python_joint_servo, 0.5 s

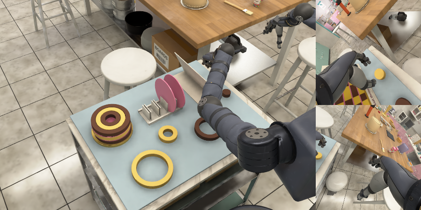R joints 85 43 -70 87 -120 79 -138, 660 -231 262, 0 0 -100, 100 0 0, 96, tips 15 -12 123, 21 106 124, 4 106 125, -13 107 122, -28 104 102. L joints 62 1 -51 54 21 -72 41, 721 20 89, 0 0 -100, -100 -1 0, 52, tips 15 -13 124, 24 -80 125, 7 -81 125, -10 -40 66, -21 -39 60. Torso joints 684. Base. Camera -323 652 1128, 64 -21 -74, -31 -95 0
right.servo_j([1.485, 0.743, -1.216, 1.521, -2.086, 1.380, -2.410])
right.gripper.move(0.096)
right.move_thumb(0.015, -0.012, 0.123)
right.move_index(0.021, 0.106, 0.124)
right.move_middle(0.004, 0.106, 0.125)
right.move_ring(-0.013, 0.107, 0.122)
right.move_little(-0.028, 0.104, 0.102)
left.servo_j([1.089, 0.021, -0.889, 0.951, 0.370, -1.255, 0.714])
left.gripper.move(0.052)
left.move_thumb(0.015, -0.013, 0.124)
left.move_index(0.024, -0.080, 0.125)
left.move_middle(0.007, -0.081, 0.125)
left.move_ring(-0.010, -0.040, 0.066)
left.move_little(-0.021, -0.039, 0.060)
torso.move(0.684)
base.move(0.000, 0.000, 0.000)

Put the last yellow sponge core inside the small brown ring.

left.servo_j([1.053, 0.010, -0.898, 0.927, 0.362, -1.194, 0.701])
left.move_middle(0.007, -0.080, 0.125)
